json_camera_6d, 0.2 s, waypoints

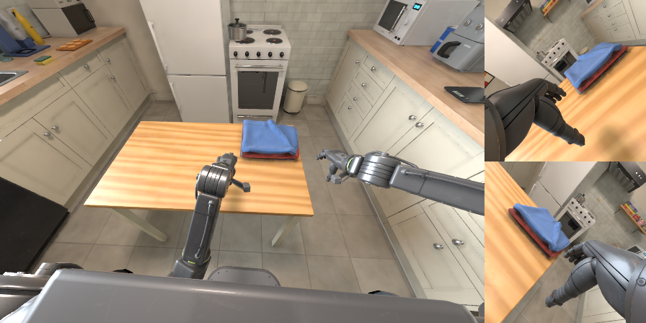R 296 23 585, -1 48 88, -14 -87 47, 75, tips 12 -5 105, 18 83 106, 3 83 105, -10 84 103, -23 81 89. L -36 35 591, 3 42 91, -14 90 -41, 75, tips 12 5 105, 18 -83 105, 3 -83 106, -11 -84 102, -23 -84 88. Base. Head 4 52. Camera 643, 0 -62 -79
{"right": {"position": [0.296, 0.023, 0.585], "rotation": [-0.990, 0.117, -0.075, -0.138, -0.872, 0.470], "gripper": 0.075, "thumb": [0.012, -0.005, 0.105], "index": [0.018, 0.083, 0.106], "middle": [0.003, 0.083, 0.105], "ring": [-0.010, 0.084, 0.103], "little": [-0.023, 0.081, 0.089]}, "left": {"position": [-0.036, 0.035, 0.591], "rotation": [0.990, 0.113, -0.081, -0.136, 0.903, -0.409], "gripper": 0.075, "thumb": [0.012, 0.005, 0.105], "index": [0.018, -0.083, 0.105], "middle": [0.003, -0.083, 0.106], "ring": [-0.011, -0.084, 0.102], "little": [-0.023, -0.084, 0.088]}, "base": [0.000, 0.000, 0.000], "head": [0.068, 0.907]}

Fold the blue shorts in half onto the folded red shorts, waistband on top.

{"right": {"position": [0.296, 0.021, 0.591], "rotation": [-0.990, 0.116, -0.076, -0.139, -0.870, 0.474], "gripper": 0.075, "thumb": [0.013, -0.005, 0.105], "index": [0.018, 0.083, 0.106], "middle": [0.003, 0.083, 0.105], "ring": [-0.010, 0.084, 0.102], "little": [-0.024, 0.083, 0.088]}, "left": {"position": [-0.036, 0.033, 0.596], "rotation": [0.991, 0.105, -0.084, -0.130, 0.904, -0.408], "gripper": 0.075, "thumb": [0.012, 0.005, 0.105], "index": [0.018, -0.083, 0.105], "middle": [0.003, -0.084, 0.105], "ring": [-0.011, -0.084, 0.102], "little": [-0.023, -0.084, 0.088]}, "base": [0.002, 0.000, 0.000], "head": [0.066, 0.907]}
